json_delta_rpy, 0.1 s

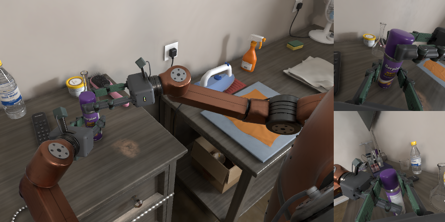R 668 300 150, 37 92 -10, 93 -37 1, 46. L 672 303 71, 66 -64 -39, -70 -72 0, 45. Camera 61 516 657, 58 -48 -66, -62 -79 3

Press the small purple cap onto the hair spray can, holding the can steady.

{"right": {"position": {"x": -0.6, "y": 0.0, "z": -4.5}, "grip": 0.26}, "left": {"grip": 0.26}}
